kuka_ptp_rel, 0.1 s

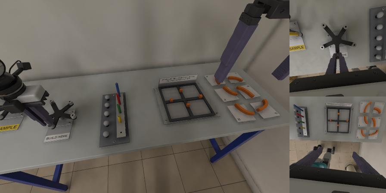R joints -24 130 51 111 131 -93 48, 360 -254 334, 0 0 -100, 0 -100 0, 128. L joints 112 67 -122 109 94 -76 45, 420 354 84, 0 0 -100, 10 -99 0, 11. Torso joints 389. Base. Camera 148 -5 515, 66 -4 -75, -6 -100 0

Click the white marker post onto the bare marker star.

R: PTP_REL {A1 -0.08, A2 0.10, A3 0.00, A4 -0.08, A5 0.01, A6 0.03, A7 -0.02}
L: PTP_REL {A1 -0.63, A2 -0.13, A3 -0.13, A4 -0.20, A5 -0.33, A6 0.62, A7 -0.01}
L: GRIP(0.0)
